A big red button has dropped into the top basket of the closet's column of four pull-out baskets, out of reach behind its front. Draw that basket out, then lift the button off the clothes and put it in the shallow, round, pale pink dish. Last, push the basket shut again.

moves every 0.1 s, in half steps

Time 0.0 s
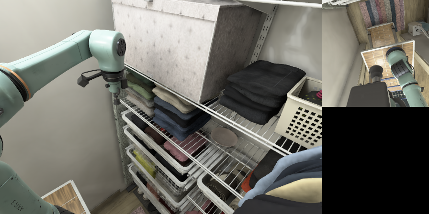C536 R462586372500600500567500426040e420552290

R497498499
R505514504498492496500
R514540513496482488500
R522558520494474485500
R523564524494470483500
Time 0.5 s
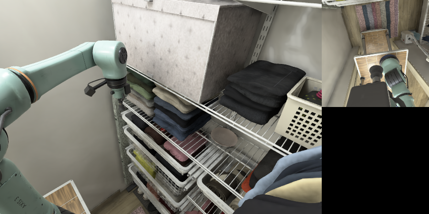C536 R466596376508600497577492437040e421552292

R523564524495470482500
R523564524495470482500
R523566524495470482500
R523566524494470480500
R525564523494470480500
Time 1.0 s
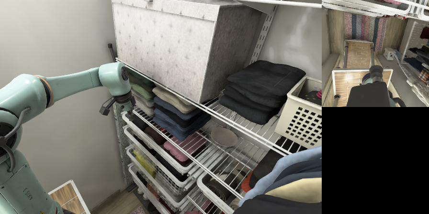C536 R473613382525597496588476460040e423552298

R525564523494470483500
R523566522494470483500
R523566522495468482500
R523566524495468482500
R525564523495470482500
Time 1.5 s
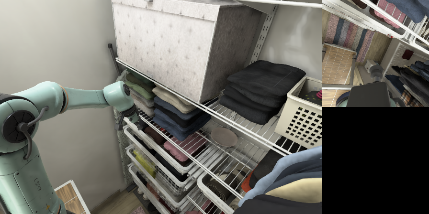C536 R481633390542591501590458492040e426552307

R525564523494470480500
R525564523494470480500
R525564523495470482500
R525564523495470482500
R525566523495470482500
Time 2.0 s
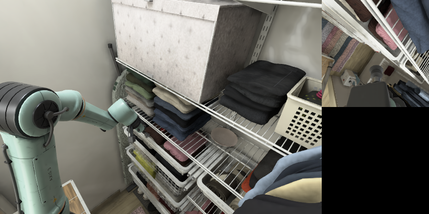C536 R487650396555583509582445517040e430554319

R523566524494470483500
R522560520494472485500
R520552517496474484500
R513534512497482490500
R503512505500492496500
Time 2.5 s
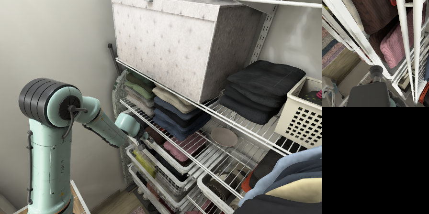C536 R493666402562576519567436538040e437558331

hold
R499496498500498500500
hold
hold
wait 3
R496496497
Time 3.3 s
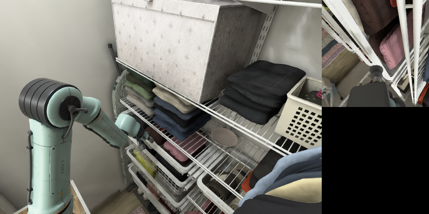C536 R493665402562576520566436538040e437558331

hold
hold
R501500502
R515514512
R530530523
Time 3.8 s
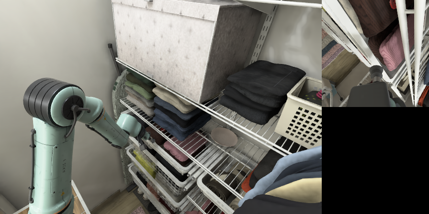C536 R495666403562576520566436538040e438559333

R540538529
R538536530
R530534523501500502500
R521530514500500504500
R511528508496496509500
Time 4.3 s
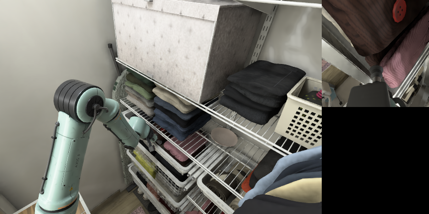C536 R504677410561577519567437538040e446566345

R501528502492496515500
R494516492492496520500
R482504482490496521500
R472500472492496520500
R461500464493496522500
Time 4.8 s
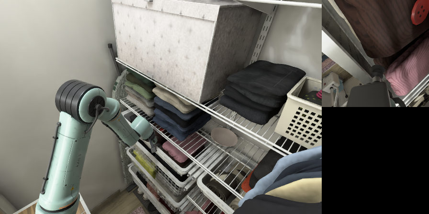C536 R500681407544589515576454546040e447566345

R450500451490496525500
R440500443489496531500
R433500440486496534500
R430498437486496534500
R428498434488496529500
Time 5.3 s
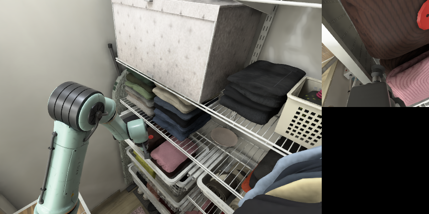C536 R484681392516599506583483552040e450562333

R426498430491498522500
R423498429493500517500
R423498429495500512500
R432498438496500509500
R443498446497500508500
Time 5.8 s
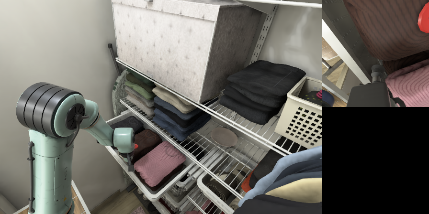C536 R465681374503600501584497554040e442557322

R457498459498500505500
R468498469497500504500
R483498484499500503500
hold
hold
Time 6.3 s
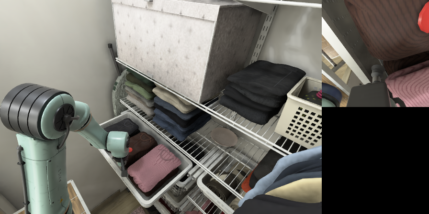C536 R460681369500600500584500554040e438555319

R504476503
R507452510
R506430517
R503424528
R500446556
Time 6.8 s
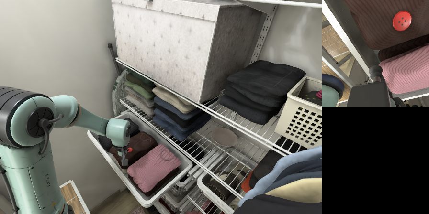C536 R461666375500600501584500554040e431553312

R500474583
R500492592
R499496586
R499498568
R498498548
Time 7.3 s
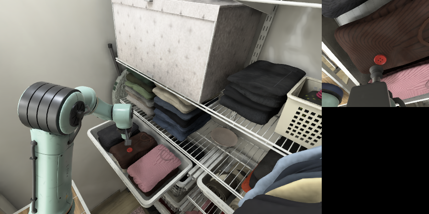C536 R461665397500600500584500554040e442557324

R498498526
hold
hold
hold
R508514485500500500460
R518530473
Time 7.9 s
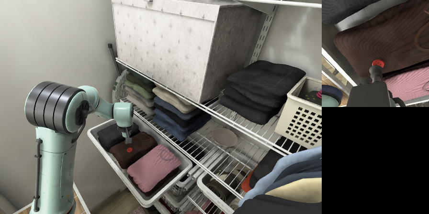C536 R462666398500600500584500554040e444558326

R514538475
R508536485
R503528492
R499518498
R497510499
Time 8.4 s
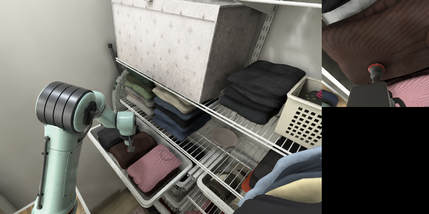C536 R464675394500600500584500554000e447559329

R499502498
R499492498
R499476498
R500454496
R504442494
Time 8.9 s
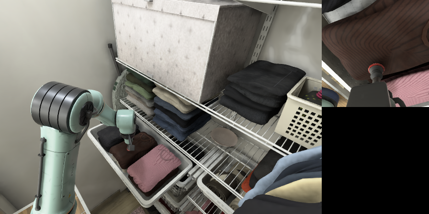C536 R465670394500600500584500554000e445558326

R502460495
hold
hold
R497498499
R501494497
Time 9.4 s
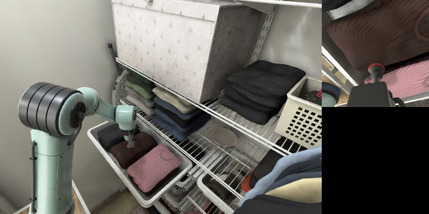C536 R465665393500600500584500554000e442557323

R518476486504504494500
R539454471508506489500
R554442457512508485500
R567442450512510480500
R578450446514512479500
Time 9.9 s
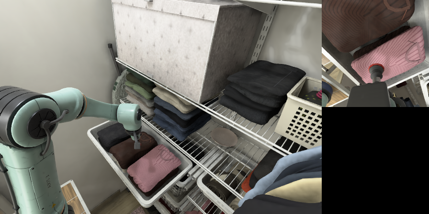C536 R477654385511599508587486548000e433553312

R584460445514512479500
R589470445512512480500
R590476447512510480500
R592480446512510480500
R592480446512512480500
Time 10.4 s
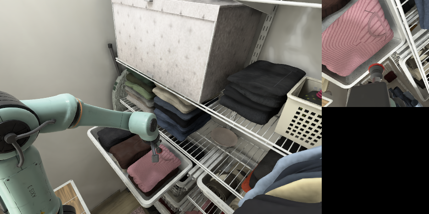C536 R504646369532593518587463534000e428552305

R593480450514512479500
R595480453514510479500
R598484468514508479500
R601486486512506480500
R600490512510496484500
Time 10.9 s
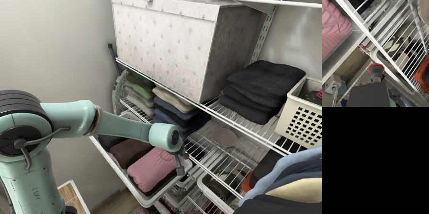C536 R531641361549583526580445523000e434553306

R597494536509486486500
R592496552506484490500
R587498561507484492500
R583500565507484492500
R582500564505484493500
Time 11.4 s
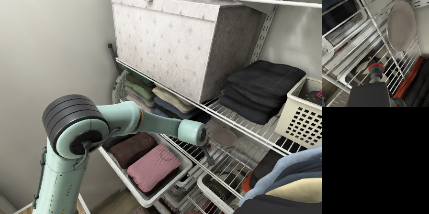C536 R557641377551577539571437531000e458559313

R579500563504484491500
R574500557505486493500e581540505
R558498547505488493500
R541498531504492495500
R518498518503496496500
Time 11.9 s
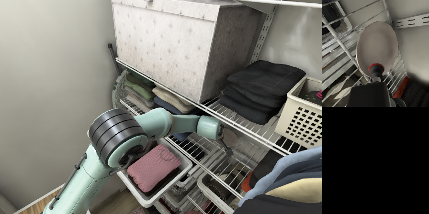C536 R573642389550573547564432536000e477568315

hold
R497496499
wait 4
R496498502
hold
hold
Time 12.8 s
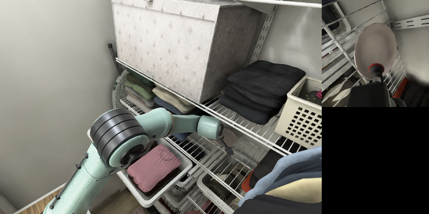C536 R574642390551572547564432536000e477569316

hold
R504508507495496507500
R510518515488494513500
R513522516488496513500
R511518517489496510500
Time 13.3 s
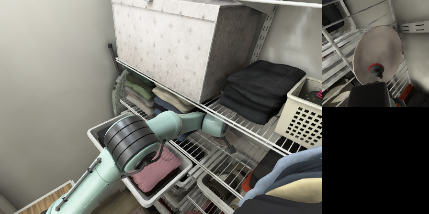C536 R576646393543579543568440543000e484573316

R507516510492498506500
R503514505
hold
hold
hold
R497498499
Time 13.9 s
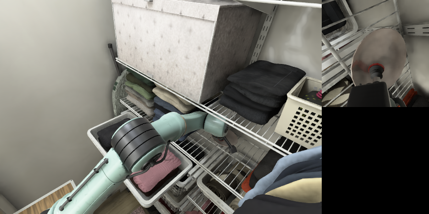C536 R577649394541581541569442544000e487576317

R497498499500500500530
hold
hold
hold
R496494497502500499500
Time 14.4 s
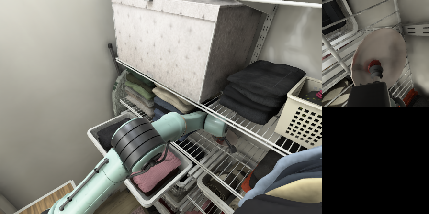C536 R577649394541581542569442544040e487576317

R492486493504502495500
R486476487509502491500
R481468481512504487500
R481466476513506486500
R485476488
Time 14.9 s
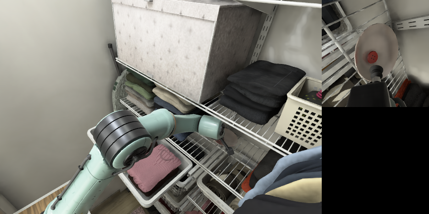C536 R574642390550573547564432536040e479570315

R495490494503500496500
hold
hold
R469498480499506503500
R440498457496512506500
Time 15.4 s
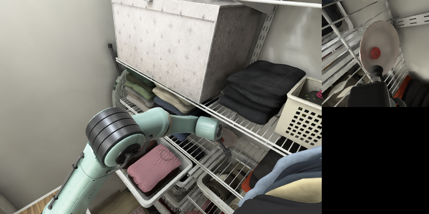C536 R571642388550573546565433535040e475567315

R422496444495514507500
R419498438495516507500
R416496437495516507500
R414498438493516508500
R414498436493516508500
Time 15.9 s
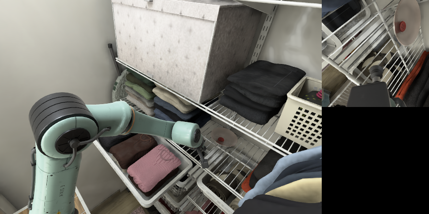C536 R547642370551579534575439527040e453557311

R414498436495516507500
R410502443493516508500
R407508454490514512500
R403514469487504518500
R399520482483494524500
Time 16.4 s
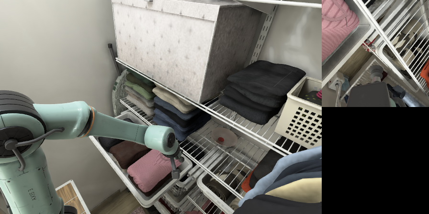C536 R522644357544587522584451525040e432553305

R397524492481490528500
R397526501481490528500
R398528503482490530500
R396528504482490530500
R396528504481490528500
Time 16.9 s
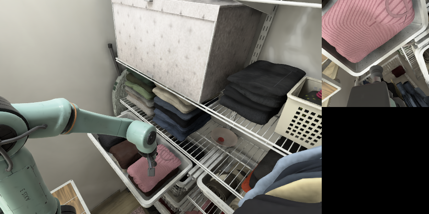C536 R494652357519598508590479538040e424552303

R399526505481490528500
R398526503481490528500
R398528503482490530500
R396528504482490530500
R397528505481490528500
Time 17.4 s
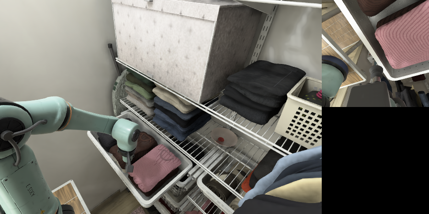C536 R466660358493599491587510547040e424552304

R401532504481490528500
R410540504483490529500
R434558507489494519500
R462572508494496510500
R481568507
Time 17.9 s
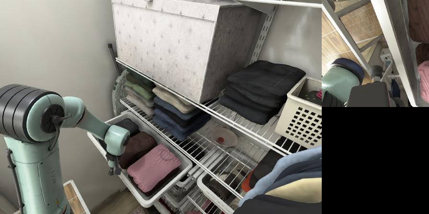C536 R448676360477595478581531550040e435554316

R496552506501500502500
R499528503
hold
hold
hold
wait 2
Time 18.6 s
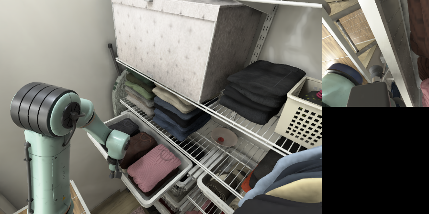C536 R448681360477595479581531550040e440556322

R502500499
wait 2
R499498498
hold
R500498500
R509498509
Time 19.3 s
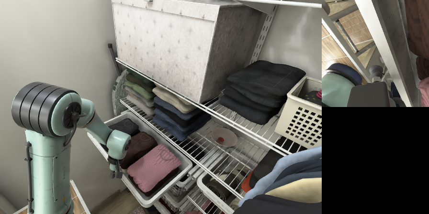C536 R449681361477595479581530550040e440556322

R521498519
R531498529505500493500
R539498536513500486500
R551500548518500482500
R561500558520500478500
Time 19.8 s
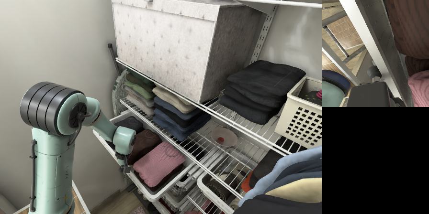C536 R460681370487598488583517553040e443557324

R569498564523500475500
R569498564525500474500
R569498564525500474500
R570498566525500474500
R569496564525500474500
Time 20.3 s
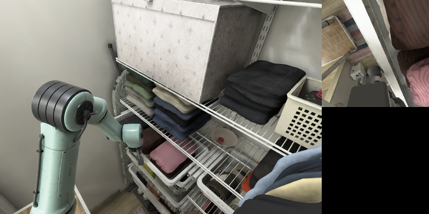C536 R477681386509599508584488553040e445559329

R567496560523500475500
R560496555516500483500
R552498550509500491500
R542496539e526514520
R532496528501500497500e526512511
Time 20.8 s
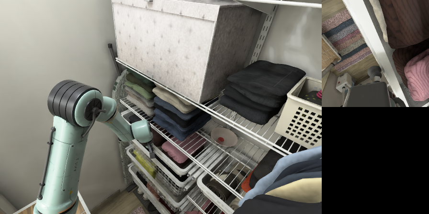C536 R493681401522595521581470550040e447563338

R522496520
R513496512
R505496506
hold
R504496503
hold
R501494497
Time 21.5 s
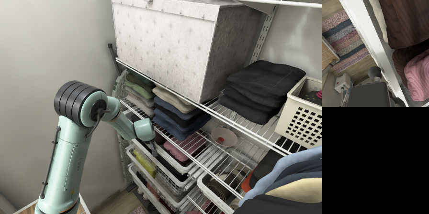C536 R495681403523595521581470550040e450564339

R482486482
R460478462
R445460450
R443444446
R450446451
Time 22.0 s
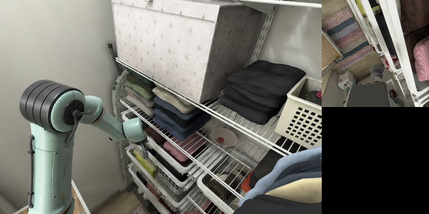C536 R484671393523595521581469550040e440558327

R461456464
R477476481
R490492494
hold
hold
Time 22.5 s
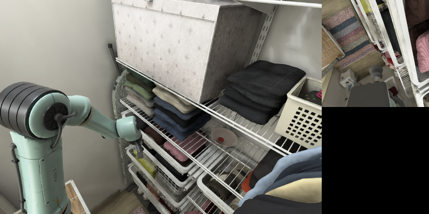C536 R480667389523595521581470550040e435555319

hold
R499498498
hold
hold
hold
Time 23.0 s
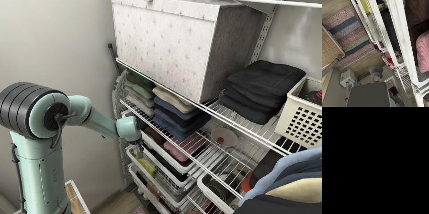C536 R480667389523595521581470550040e435555319

hold
hold
hold
hold
hold
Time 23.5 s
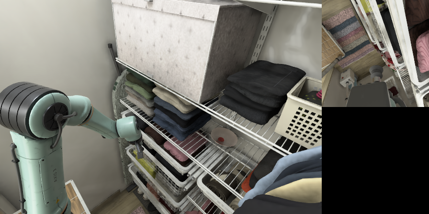C536 R480667389523595521581470550040e435555319

done
